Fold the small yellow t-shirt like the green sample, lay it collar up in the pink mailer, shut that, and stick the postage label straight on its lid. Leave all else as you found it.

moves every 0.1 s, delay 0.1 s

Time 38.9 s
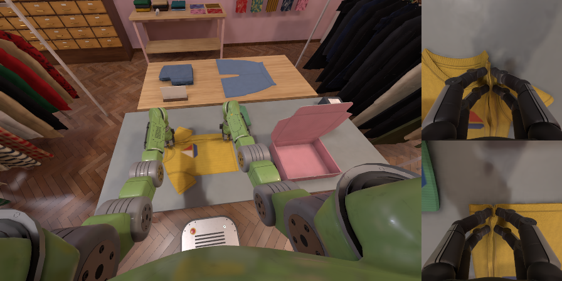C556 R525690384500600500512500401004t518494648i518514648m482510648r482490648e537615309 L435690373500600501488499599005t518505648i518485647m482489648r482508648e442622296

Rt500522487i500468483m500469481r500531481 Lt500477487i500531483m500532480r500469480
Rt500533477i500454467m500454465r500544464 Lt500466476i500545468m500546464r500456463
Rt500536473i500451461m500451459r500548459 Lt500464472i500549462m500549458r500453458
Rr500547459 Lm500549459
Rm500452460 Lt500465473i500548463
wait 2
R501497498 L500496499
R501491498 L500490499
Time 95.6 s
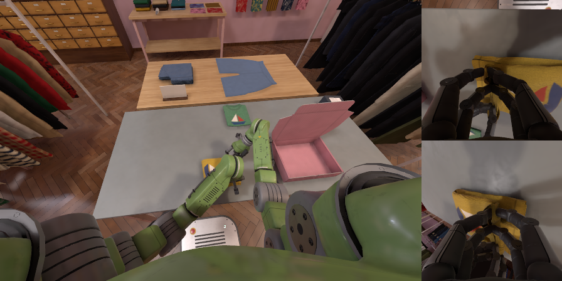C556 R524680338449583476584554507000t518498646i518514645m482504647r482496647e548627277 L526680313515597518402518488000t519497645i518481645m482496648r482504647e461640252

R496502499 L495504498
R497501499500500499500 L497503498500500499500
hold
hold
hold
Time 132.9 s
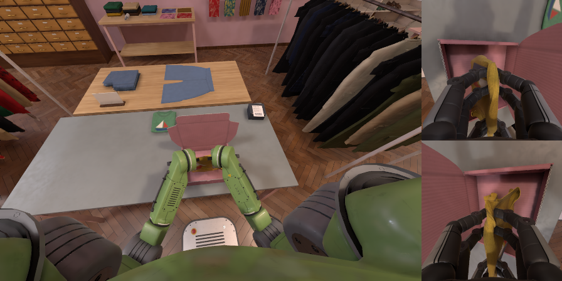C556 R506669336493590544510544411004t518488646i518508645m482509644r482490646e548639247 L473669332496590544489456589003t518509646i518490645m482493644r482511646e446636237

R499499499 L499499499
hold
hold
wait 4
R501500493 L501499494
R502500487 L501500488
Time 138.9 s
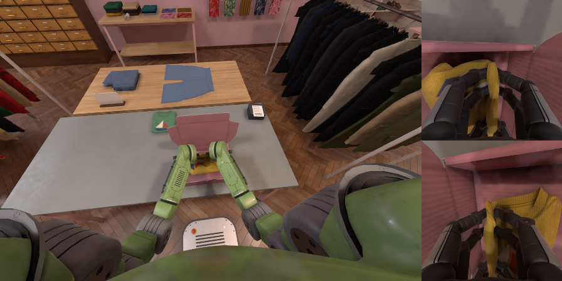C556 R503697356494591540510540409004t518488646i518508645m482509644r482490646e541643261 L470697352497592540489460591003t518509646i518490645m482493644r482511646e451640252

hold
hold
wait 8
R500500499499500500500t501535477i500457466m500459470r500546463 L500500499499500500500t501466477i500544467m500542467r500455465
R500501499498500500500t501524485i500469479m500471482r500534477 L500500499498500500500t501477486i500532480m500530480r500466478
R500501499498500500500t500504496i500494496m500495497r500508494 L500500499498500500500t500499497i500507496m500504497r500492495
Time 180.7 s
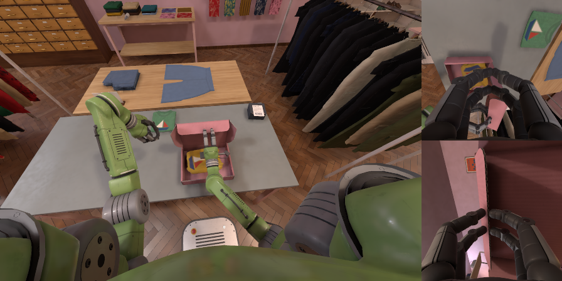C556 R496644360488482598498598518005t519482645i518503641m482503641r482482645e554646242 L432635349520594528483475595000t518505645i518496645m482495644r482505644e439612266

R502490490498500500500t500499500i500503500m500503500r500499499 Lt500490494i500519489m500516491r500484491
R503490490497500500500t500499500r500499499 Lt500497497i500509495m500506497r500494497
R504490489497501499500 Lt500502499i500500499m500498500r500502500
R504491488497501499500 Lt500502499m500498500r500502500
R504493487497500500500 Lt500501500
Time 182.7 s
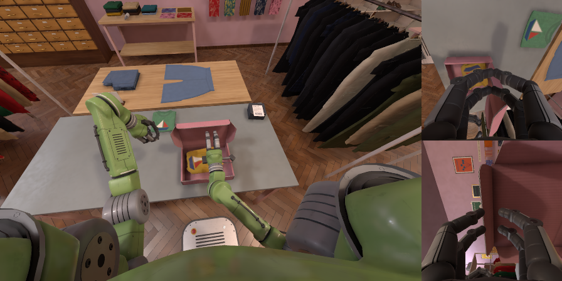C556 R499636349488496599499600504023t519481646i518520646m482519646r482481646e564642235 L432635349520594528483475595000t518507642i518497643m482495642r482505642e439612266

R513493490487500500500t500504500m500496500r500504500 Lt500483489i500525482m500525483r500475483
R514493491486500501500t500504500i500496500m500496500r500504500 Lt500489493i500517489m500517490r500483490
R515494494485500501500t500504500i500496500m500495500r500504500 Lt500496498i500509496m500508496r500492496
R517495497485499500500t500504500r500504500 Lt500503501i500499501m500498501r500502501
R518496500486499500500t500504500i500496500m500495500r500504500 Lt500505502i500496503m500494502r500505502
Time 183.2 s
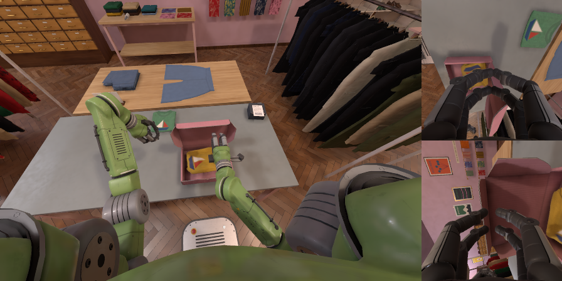C556 R506634344488520597498598479012t519486646i518515646m482514646r482486646e567637230 L432634349520594528483475595000t518507642i518497643m482495642r482505642e439612266

R520496502486499500500t500504500i500496500m500495500r500504500 Lm500495502r500505502
R522497503485499500500t500504500m500495500r500504500 Lt500497499i500503499m500503499r500497499
R524497503485499500500t500504500i500496500m500495500r500504500 Lt500482491i500524484m500524486r500476486
R525497504485498500500t500504500i500496500m500496500r500504500 Lt500470481i500539467m500539470r500461470
R526497505486498500500t500503500i500496500r500504500 Lt500472481m500536470r500464470
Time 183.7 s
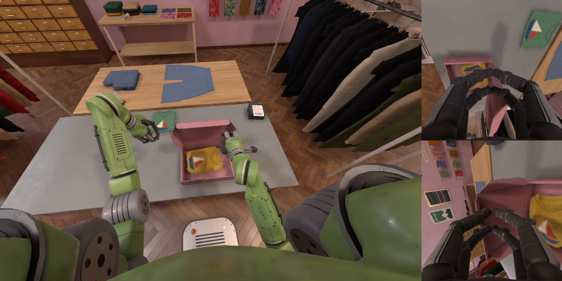C556 R519633346486549586498587451000t519493646i518509646m482507647r482492647e558633227 L432634349520594528483475595000t518507642i518497643m482495642r482505642e439612266

R526497505486499500500i500496500 Lt500479487i500529478m500528480r500472480
R526497506485499500500t500507497i500489496m500488495r500512495 Lt500486492i500522486m500520488r500480488
R524498506485499500500t500514493i500480490m500478489r500521489 Lt500493496i500513493m500511494r500489494
R523498506485499500500t500507497i500491496m500488495r500510495 Lt500500499i500504498m500502499r500498499
R521499506485498501500t500503499i500496498m500494498r500505498 Lt500505502i500496503m500494503r500506503
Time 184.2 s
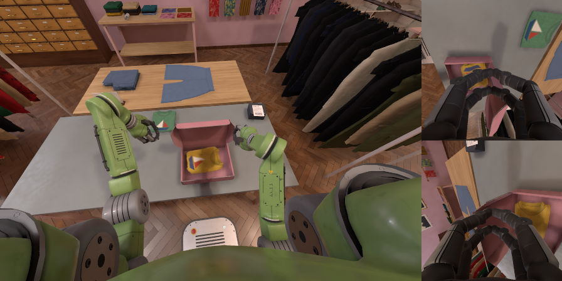C556 R532632349483570570499570429000t519495646i518506646m482505647r482494647e547631239 L432634349520594528483475595000t518507642i518497643m482495642r482505642e439612266

R520499507485497501500i500497498m500495497
R519500509486498501500r500505497
R502500498500501500500t500503498 Lt500499501i500500501m500500501r500500501
Lt500498500i500502499m500502500r500498500
Rm500495498r500505498 L500500500t500497500i500503499m500504500r500496500
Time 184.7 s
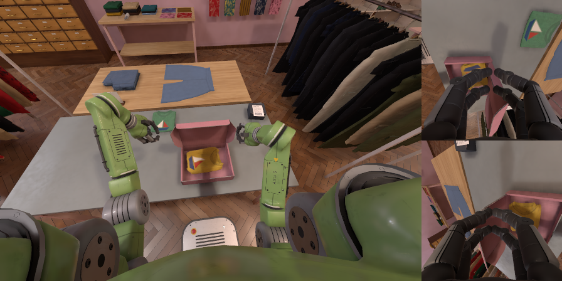C556 R535632350480576562500564423000t519495646i518508646m482505647r482493646e546628247 L432634348520594528483475595002t518511644i518493646m482490644r482510645e439612266

Rt500502499 Lt500497500i500504499m500504500r500496500
Lt500497500
R500499499500500500500r500505498 Lt500497501m500503500r500497500
Rr500504498 Li500503499
hold
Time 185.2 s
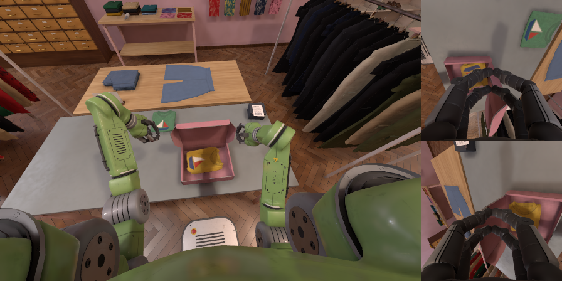C556 R535632349480576562500563423000t519495646i518507646m482505647r482493646e546628247 L432635349520594528483475595000t518508645i518495646m482493645r482507645e439612266

Rm500496498 Lt500501501i500499501m500499501r500500501
Lt500499500m500501501r500499501
Lt500498500r500498501
Lt500499500i500499500m500501500r500500501
Lt500499499i500505498m500504498r500496498
Lt500497498i500508497m500506497r500493497
R500499500 L500499500t500484491i500526485m500524486r500476485
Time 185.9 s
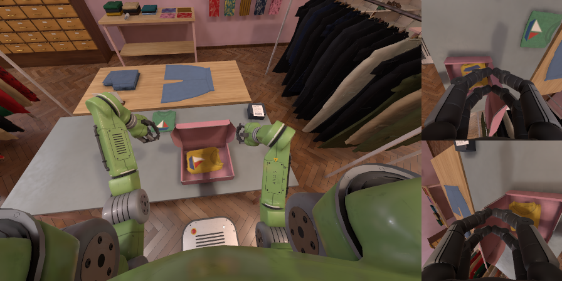C556 R535632349480576562500563423000t519495646i518507646m482506646r482493646e546628247 L432634349520594528483475595000t518508646i518494647m482493646r482506647e439612266

R499499501 L499499501t500481489i500528482m500527483r500473482 B498500500
R499500503 L499500503t500489494i500518490m500517491r500483490 B496499500
R498500504i500497498 L498500504t500497498i500507497m500506497r500493497 B494498500
R498499505 L498499505t500501499i500502499m500501499r500499499 B492498500
R498499508 L497498507t500500499i500501499m500501499r500499499 B490498500
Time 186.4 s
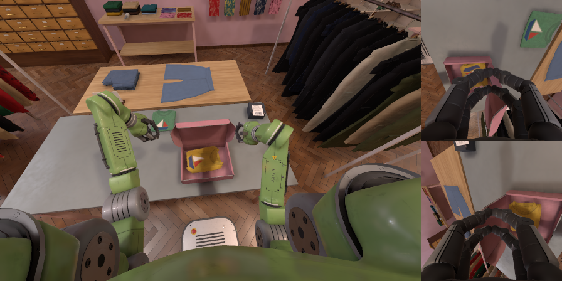C556 R534632351480576562500563423000t519495646i518508646m482506646r482493646e546628248 L431635351520594528483475595000t518508645i518496646m482494645r482505646e439612268

R496499509 L496498509 B489497500
R495499510 L496499510m500502499 B488497500
R495499512i500496499r500503498 L495499512 B487497499
R495499513 L495500513 B486497499
R495499513 L495499513 B485496500
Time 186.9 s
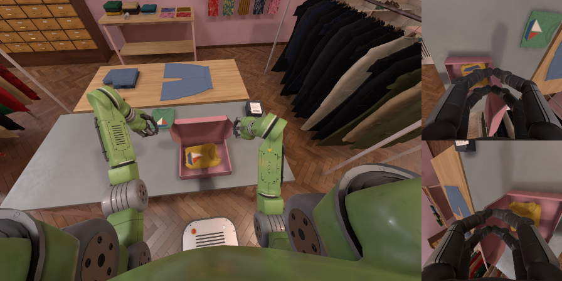C556 R532632358480576562500563423000t519495646i518508646m482505646r482493646e545628255 L429634357520594528483475595000t518509645i518495646m482493645r482506645e437610274

R495500513m500497498 L495499513t500498500 B484496500
R495499513 L495499513i500503499r500497499 B484496500
R495499513 L495499512 B485496500
R495499513 L494499512 B486497500
R495500513 L495499513m500503499 B486497499
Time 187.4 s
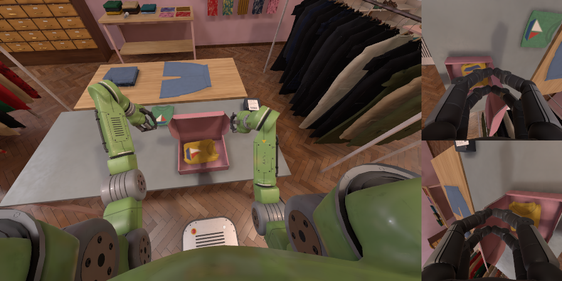C556 R529632366480576562500563423000t519495646i518508646m482506646r482493646e545628263 L426634365520594528483475595000t518508645i518495646m482493645r482506645e434608281

R495500512 L495500512t500500501i500499501m500500501r500499501 B486497499
R495499510 L495499510 B488497500
R496498508 L497498508t500499501m500501501 B489497500
R497499507 L497498508t500497500m500503500 B491497500
R498499507 L498500507t500500499i500501499m500501499r500498499 B492498500
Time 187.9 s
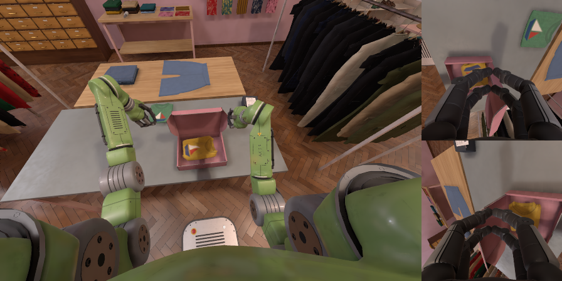C556 R526632372480576562500563423000t519495646i518508646m482506646r482493646e544627269 L423634371521594528483475595000t518509647i518494647m482492647r482507647e432606286

R498500505 L498500505t500486492i500523487m500521488r500477487 B494499500
R498500503 L498500503t500474482i500539471m500537472r500461471 B496499500
R499499501 Lt500472481i500540468m500539469r500460468 B498499500
Lt500479487i500531478m500531479r500469478
Lt500486492i500522486m500522487r500478486
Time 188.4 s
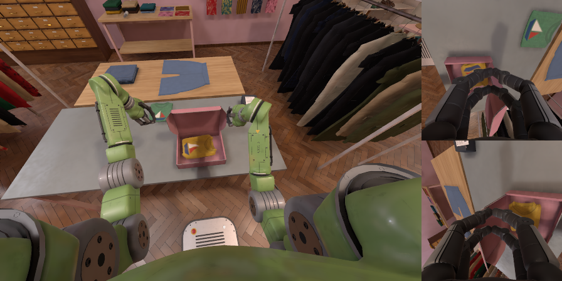C556 R525632375480576562500563423000t519495646i518508646m482506646r482493646e544626271 L422635373520594528483475595000t518506645i518497645m482494645r482504645e432605288

Lt500493496i500513493m500513494r500487493
Lt500501499i500503498m500503498r500497498
Lt500502500i500500499m500500499r500500499
hold
Lm500501500
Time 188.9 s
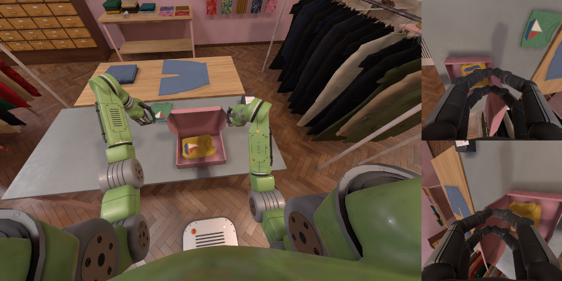C556 R525632374480576562500563423000t519495646i518508646m482506646r482493646e544626271 L422635373520594528483475595000t518509645i518496645m482493645r482506646e432605288

Lt500494497i500509496m500509496r500490495
Lt500481488i500527482m500527482r500472481
Lt500477485i500532476m500532476r500467475
Lt500484491i500523485m500523485r500476484
Lt500492495i500514492m500514492r500486491
Lt500499499i500504498m500504498r500496498
Lt500504501i500497502m500497501r500503501
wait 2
Lt500490495i500514492m500513493r500487492
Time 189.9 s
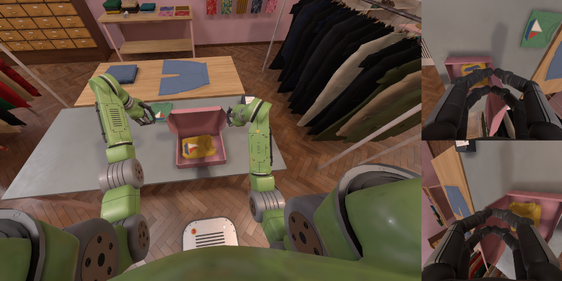C556 R525632374480576562500563423000t519495646i518508646m482506646r482493646e544626271 L422635373520594528483475595000t518511644i518495645m482492644r482507644e432605288

Lt500476486i500532476m500531478r500469477
Lt500469478i500540462m500540465r500460464
Lt500475483i500534471m500534473r500466473
Lt500482489i500527480m500526482r500474482
Rr500504499 Lt500488493i500519487m500518489r500482489
Lt500495497i500510494m500509495r500491495
Lt500502501i500501500m500500501r500500501
Lt500505502i500496503m500496503r500504503
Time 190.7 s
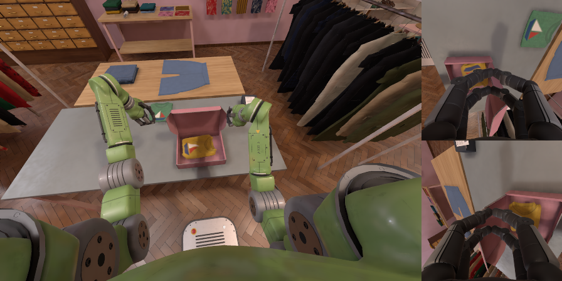C556 R525632374480576562500563423000t519495646i518508646m482506646r482493646e544626271 L422635373520594528483475595000t518507642i518497643m482494642r482504642e432605288

Li500496502
Lt500499499i500501499m500502499r500498499
Lt500483491i500523485m500523486r500477486
Lt500471482i500538469m500539470r500462470
Lt500472481i500537467m500538468r500462467
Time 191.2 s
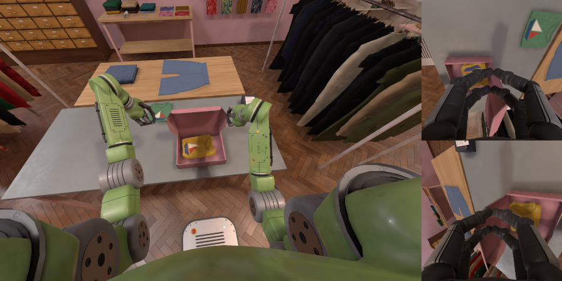C556 R525632374480576562500563423000t519495646i518508646m482506646r482493646e544626271 L422635373520594528483475595000t518509642i518497643m482493643r482505643e432605288

Lt500479487i500530477m500531478r500470477
Lt500486491i500523484m500523485r500478485
Lt500493496i500515492m500514493r500486492
Lt500500499i500505498m500505498r500495498
Lt500505502i500496502m500496502r500504502
R501499499 Li500496502m500496502
R505499501498500500500
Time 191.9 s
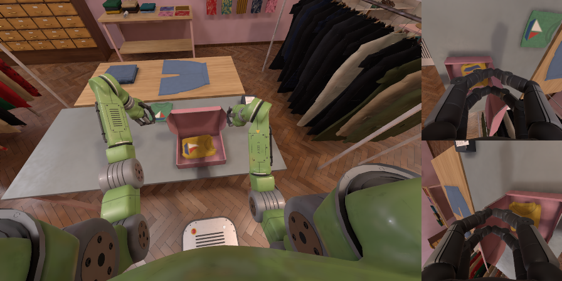C556 R525632374480576562500563423000t519495646i518508646m482506646r482493646e544626271 L422635373520594528483475595000t518510642i518496644m482493643r482505643e432605288

R511500504496499501500 L500499500t500489495i500515492m500516492r500484492
R515500507494499501500 L500500502499500499500t500475486i500533476m500534477r500467477
R518501509492499501500 L501501503t500469479i500540464m500541466r500460465
R518501511491499501500 L501502503499500499500t500476485i500533473m500534474r500466474
R517502512491499501500 L500503503499500498500t500483489i500526481m500526482r500474482
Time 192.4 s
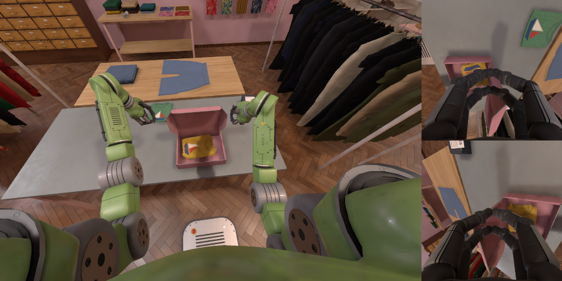C556 R531633378478581555500556417000t519495646i518508646m482506646r482493646e546623278 L422635374521594527483476596000t518507642i518497643m482494642r482504642e431605289

R513502512490498501500 L500503504t500490494i500518489m500518489r500483489
R509502512490498502500 L500504504499500499500t500497498i500509496m500509496r500491496
R504504513491499502500 L501504504t500503501i500499501m500499501r500501501
R501507514492499501500 L501506505500500499500t500505502i500496503m500496502r500504502
R497511516493498501500 L503509508500500498500i500496502
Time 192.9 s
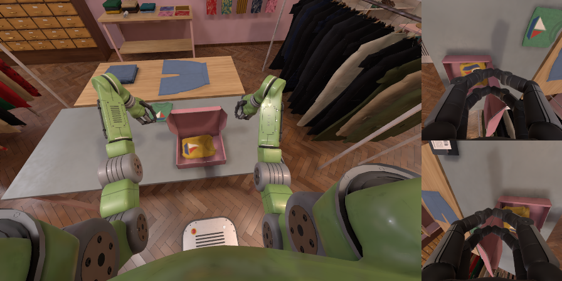C556 R537635384475588540501542409000t519495646i518508646m482506646r482493646e549615291 L422637377523594525482479596000t518508642i518497643m482494643r482505642e430604291

R495515518493498502500 L504513510t500498499i500504498m500504498r500496498
R494518518493498502500 L505514510500500499500t500482491i500525484m500525485r500475485
R492518518494498502500 L507514510500500499500t500470481i500539467m500539469r500461469
R491514514494499502500 L508511508500500499500t500472481i500536468m500537469r500463469
R491510509494499502500 L509509505500500499500t500479487i500529477m500530478r500470478
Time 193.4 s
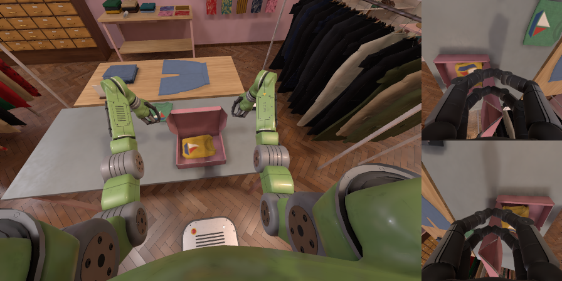C556 R534644394470592524504527404000t519495646i518508646m482506646r482493646e549609305 L425644382526593524482480596000t518508642i518498643m482494642r482504642e430605295

R490505503496499502500 L512504503t500486492i500522485m500522486r500479486
R487501498498499501500 L514501501t500493496i500513492m500513493r500487493
R486499496r500503498 L515499499t500500499i500504498m500504498r500496498
R488499496 L513499498t500505502i500496502m500496502r500504502
R492499497t500502499 L508499499i500496503r500504502
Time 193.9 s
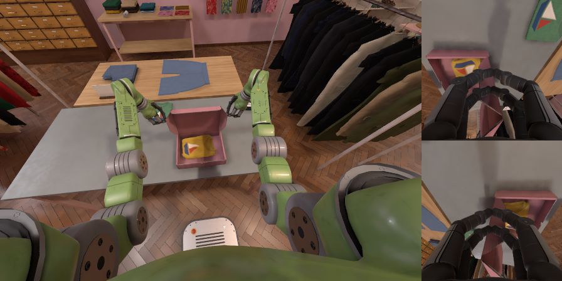C556 R528647396467593517505519402000t519495646i518508646m482506646r482493646e547606309 L431647385527593524482480596000t518508642i518497643m482493642r482504642e433606296

Rr500503499
Lt500489495i500515491m500516492r500484492
R500500499 Lt500475486i500534475m500533478r500467477
Lt500469479i500540463m500540466r500460465
Lt500475483i500534471m500535472r500465471
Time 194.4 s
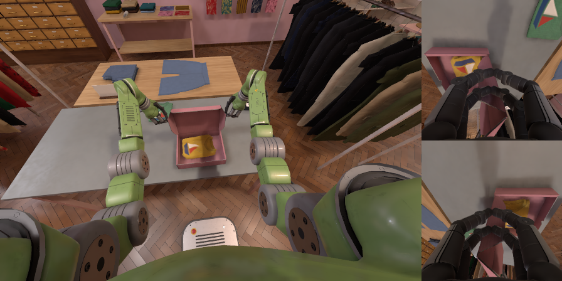C556 R526647396467593517505520402000t519495646i518508646m482506646r482493646e546606309 L433647385527593524482480596000t518508642i518498643m482494642r482504642e434607296

L501499498t500482488i500527479m500527481r500473480
Lt500489493i500520487m500519489r500481488
Lt500496497i500511494m500510495r500490494
L500499499t500502501i500501500m500501500r500499500
Lt500505503i500496503m500496503r500504503
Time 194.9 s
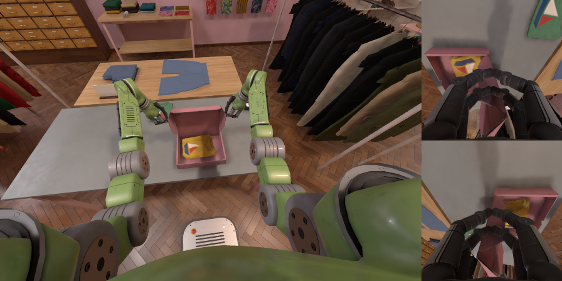C556 R526647396467593517505520402000t519495646i518508646m482506646r482493646e546606309 L434647385527593524482480596000t518507642i518497643m482494642r482505642e434607296

Lt500504502r500503502
R499499497 L501499497
R498499495 L503499496t500487494i500518490m500517491r500482490
R496499494 L506499494t500473485i500535473m500534475r500465474
R494499492 L508499493t500469479i500540463m500540465r500460465
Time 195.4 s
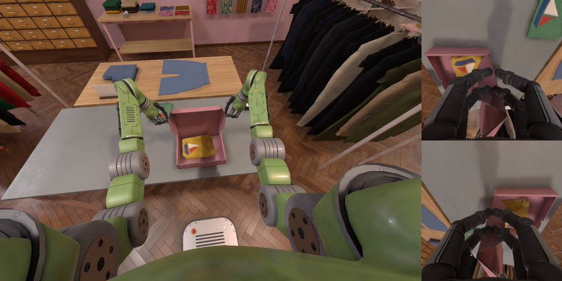C556 R526647395467593517505520402000t519495646i518508646m482506646r482493646e546607309 L434647384527593524482480596002t518512644i518494646m482491644r482508644e434607295

R493499490 L509499493t500476484i500533473m500533474r500467474
R493499490 L510500492t500484489i500525481m500525483r500475483
R492500490 L511500492t500490494i500517489m500516490r500483490
R492501489 L511501492t500497498i500508495m500507496r500492496
R494502489 L508501491t500504501i500499501m500498501r500502501
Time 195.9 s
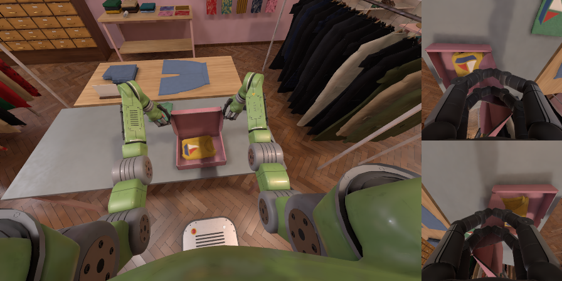C556 R522647391467593517505520402000t519495646i518508646m482506646r482493646e544609305 L439647381527593524482480596000t518507641i518497643m482494642r482504642e437610292

R497502489 L505502489t500505502i500496502m500496502r500504502
R499503488 L503503488m500497502
R500504487 L503504488t500495499i500507497m500506497r500495498
R500505487 L503505488t500480490i500527482m500527484r500475485
R501505487 L503505487t500469480i500541465m500540467r500462468
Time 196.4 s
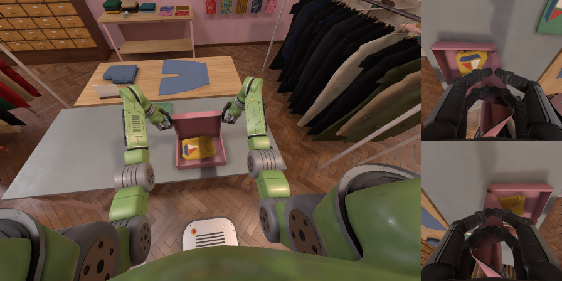C556 R521648386467593518505520402000t519495646i518508646m482505646r482492646e544613300 L441648376527593525482480596002t518512643i518494645m482490644r482506643e438613288

R501505487 L502505487t500472482i500537469m500536471r500465471
R501506487 L502505488t500480487i500530478m500528479r500472479
R501506487r500504499 L502506488t500486492i500522486m500520488r500481488
R501506488 L502506488499501499500t500493496i500513493m500512494r500489494
R500507488499500500500 L502507488t500500499i500504499m500503500r500498500
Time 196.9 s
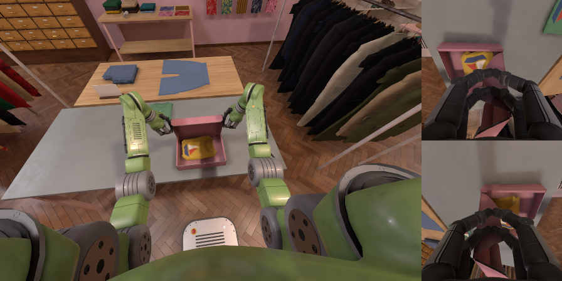C556 R521651379467593517505520402000t519495646i518508646m482505646r482492646e544616294 L442651370527593525482480596000t518507642i518497643m482494642r482503641e439617282

R500507489 L502507489t500505501i500496502m500496502r500504503
R501507489499499500500 L502507489t500504501i500496502m500496502
R501507490 L502507490499500500500t500503501
R501506491 L502506492t500488495i500517490m500518491r500483491
R500505493499500500500 L501505493t500474486i500535474m500535476r500465475
